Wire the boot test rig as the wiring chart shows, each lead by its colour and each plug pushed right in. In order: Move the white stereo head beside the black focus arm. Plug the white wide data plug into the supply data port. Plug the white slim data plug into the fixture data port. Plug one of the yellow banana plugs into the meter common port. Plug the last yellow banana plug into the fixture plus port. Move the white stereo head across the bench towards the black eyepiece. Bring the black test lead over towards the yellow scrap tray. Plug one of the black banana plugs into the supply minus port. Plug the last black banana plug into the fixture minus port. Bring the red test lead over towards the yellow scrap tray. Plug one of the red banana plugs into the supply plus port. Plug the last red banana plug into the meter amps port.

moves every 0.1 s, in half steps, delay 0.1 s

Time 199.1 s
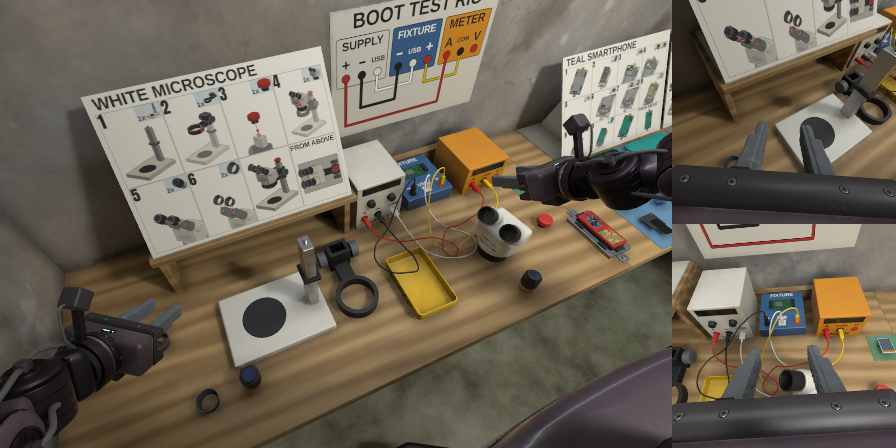C550 R581627386468561572591500541050e672591304 L428634323519559579597500476035e434586195

done
